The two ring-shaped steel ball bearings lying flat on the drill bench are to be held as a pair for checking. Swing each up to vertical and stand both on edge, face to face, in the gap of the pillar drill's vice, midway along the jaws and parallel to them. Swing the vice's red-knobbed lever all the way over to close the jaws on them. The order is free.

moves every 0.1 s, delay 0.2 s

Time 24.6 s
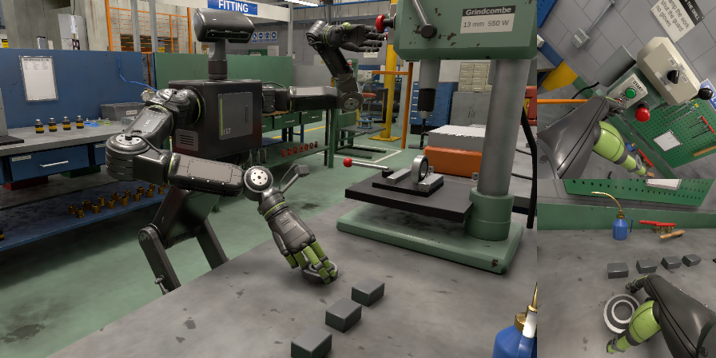C516 R525608452548587513527500404096t515490623i524603625m507603626r490540566l479539560e420551471 L559479543489508401401494510096t515512623i521394624m504394625r487393622l472396602e574528633

R500502501
R500502501
hold
Rm499500500
hold
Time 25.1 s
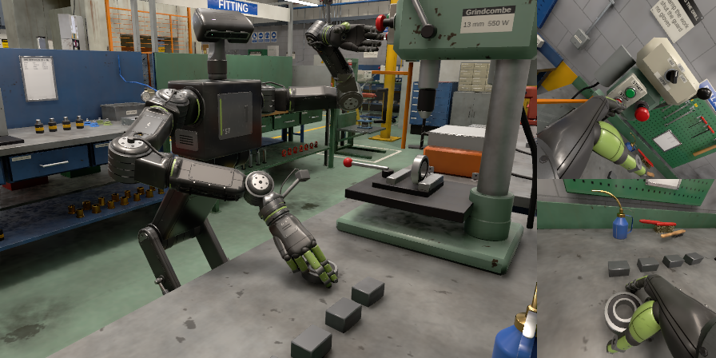C516 R525609452548587513527499404096t515490623i524603625m507604625r490540566l479539560e420552472 L559479543489508401401494510096t515512623i521394624m504394625r487393622l472396602e574528633

Rt500508501i500496500m499495500
Rm499494500
Rt500507501i500496500
Rt500505500i500496500m499493501
Rt500504500i500495500m499493501
Rt500504500
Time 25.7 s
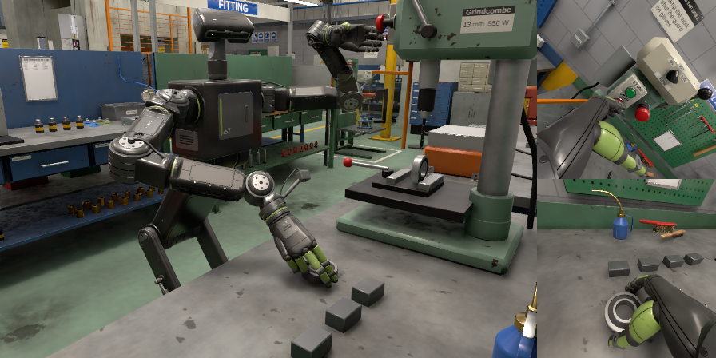C516 R526609451548587513527499404086t515499625i523598625m507601624r490540566l479539560e421552472 L559479543489508401401494510096t515512623i521394624m504394625r487393622l472396602e574528633

Rt500499500i500496500m499494501
Rt500499500i500496500m499494501
Ri500495500
Ri500496500m499499500
Ri500495500
Rt500512501i500495500m499494500r500500499l500500499
Rt502537497i499483499m499482499r500500497l500500497
Rt504558487i498472497m498470496
R499500501t505561482i498466495m498471496r500500497l501500497
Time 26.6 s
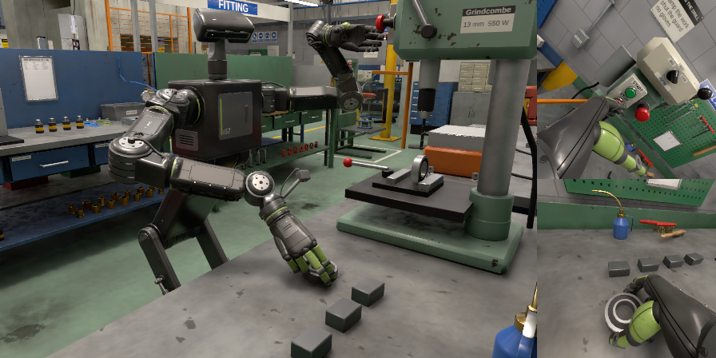C516 R526609452548587513527499404073t515503625i524589625m507594625r490540565l479539559e421552472 L559479543489508401401494510096t515512623i521394624m504394625r487393622l472396602e574528633

R499494502t506561479i498463493m498470494r500500497l501500498e501495499
R499486502500500500500i498462493l501501498e500491498
R501474502496497500500m499470494r500500497l500500498
R502466504492493501500i497463493r500500497l500500498
R503464505490491502500
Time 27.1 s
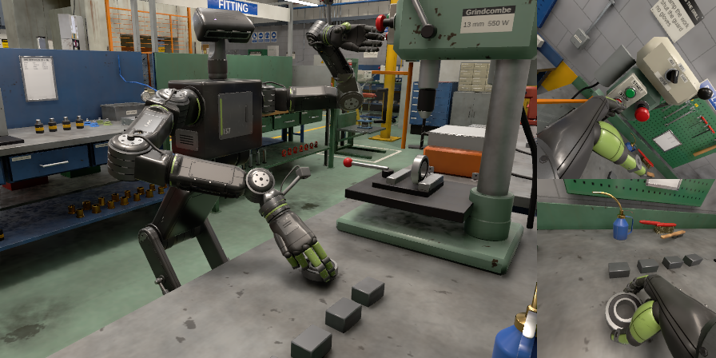C516 R526605452548587512528498404070t515505625i524589625m507592625r490540561l479540555e420549471 L559479543489509401401494510096t515512623i521394624m504394625r487393622l472396602e574528633

R503467506490491502500r500501497l500501498
R504476506493493502500
R503484504495495501500
R502491503r499501499l500501499
hold
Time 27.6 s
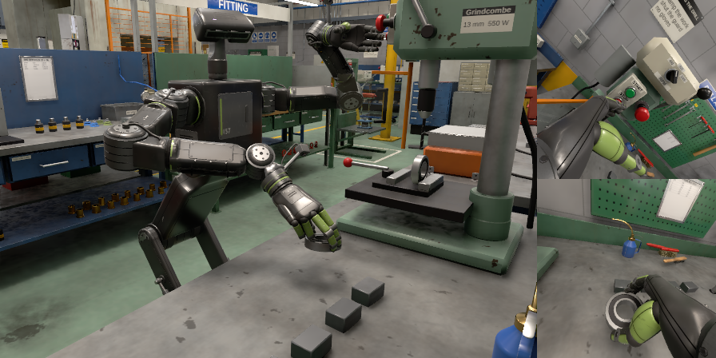C516 R528592454543590505542485410070t515505625i523589625m507592625r491541557l479541552e420544470 L559479543489508401401494510096t515512623i521394624m504394625r487393622l472396602e574528633

hold
Rr500501499l500501499
R499497501499500500500
R501494502497498500500
R502490504494495501500
R504484507490491502500
R506480509487488502500
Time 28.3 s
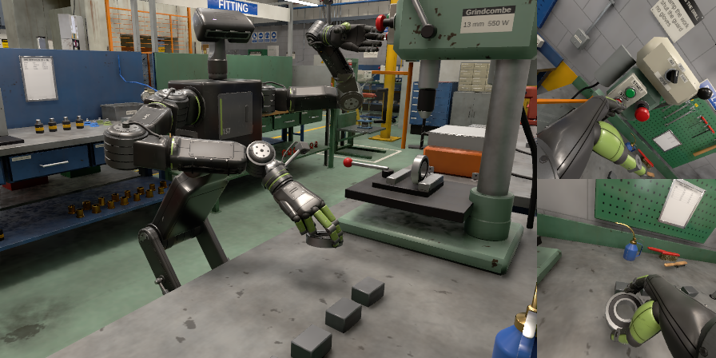C516 R528590454543590503544482412070t515505625i523589625m507592625r490542556l478542551e420544470 L559479543489508401401494510096t515512623i521394624m504394625r487393622l472396602e574528633

R509479510485487502500
R510480510485487503500
R511481512485487503500
R511482512485487502500
R511483513485487502500
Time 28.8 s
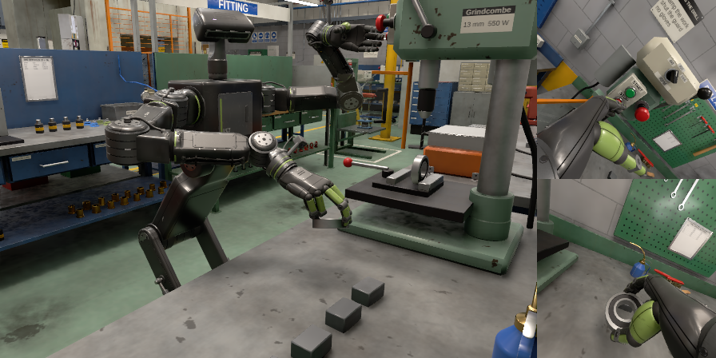C516 R533581457539591490563466431070t515505625i523589625m507592625r490542556l478542551e422540469 L559479543489508401401494510096t515512623i521394624m504394625r487393622l472396602e574528633

R512484513485487503500
R512485513485487503500
R513486513486487502500
R514486515486487502500
R513487515485487502500
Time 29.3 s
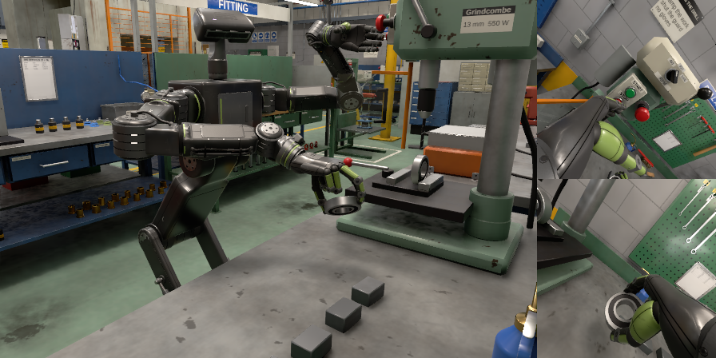C516 R539574463539589475579454459070t515505625i523589625m507592625r490542556l478542551e426538469 L559479543489508401401494510096t515512623i521394624m504394625r487393622l472396602e574528633

R513488515485487502500
R514489515485487502500e512489500
R514490514485487503500e515489501
R514490515485487503500e514491501
R513491515486487502500e513493501
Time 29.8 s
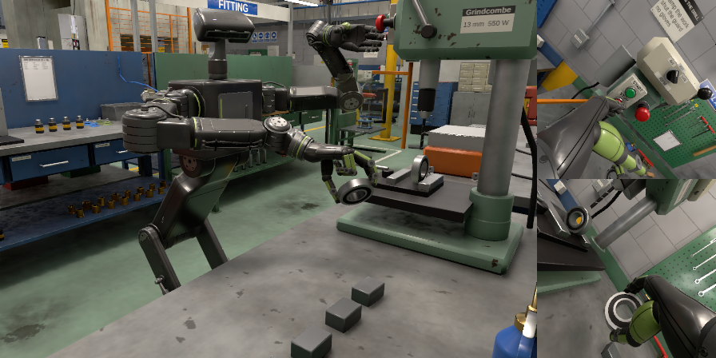C516 R548568470543582461587451493070t516504625i523589625m507591625r490542556l478542551e433533469 L559479543489508401401494510096t515512623i521394624m504394625r487393622l472396602e574528633

R513492516486487502500e513491502
R514493515485487502500
R514493516485487502500
R514494516485487502500
R513494516485487502500
